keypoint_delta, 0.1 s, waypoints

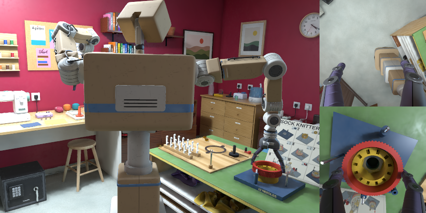R 537 513 1205, 1 100 0, -79 1 62, 126, tips 0 -74 146, 0 71 147. L -417 195 1523, 0 100 0, 99 0 12, 126, tips 0 75 146, 0 -74 147. Base. Camera 1380, 0 19 98, 100 -2 0

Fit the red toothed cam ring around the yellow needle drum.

R501508500490500509508499491t500526506i500462504 L500500500500500501500500501 B499500500
